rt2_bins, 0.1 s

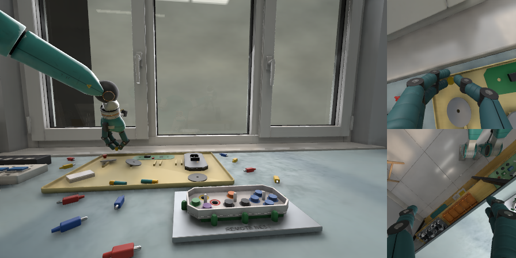R 347 -270 237, 0 0 -100, 0 100 0, 126, tips 0 -75 146, 12 74 147, -12 74 147. L 502 658 52, 34 40 -85, 39 -88 -26, 7, tips 0 13 145, 12 -11 145, -12 -13 147. Base. Head 34 6. Camera 163 52 183, 82 56 -10, 56 -83 0

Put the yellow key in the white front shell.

0 128 128 128 128 128 128 0 128 128 128 128 128 128 128 128 128 128 126 129 125 131 128 255 128 128 128 128 128 128 128 128 128 128 128 128 128 128
